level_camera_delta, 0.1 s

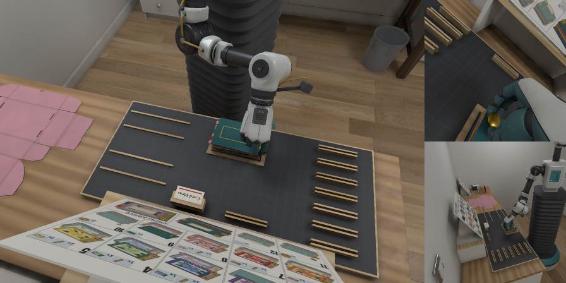R 116 654 393, 0 100 0, -21 0 -98, 14, tips 8 31 123, 24 59 124, 6 62 124, -10 42 56, -22 41 51. Base. Camera 725, -2 85 53, 100 3 0

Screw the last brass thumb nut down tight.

R498501499500504500486t508512497i498495498m501494497r500500500l500500500 B500500500
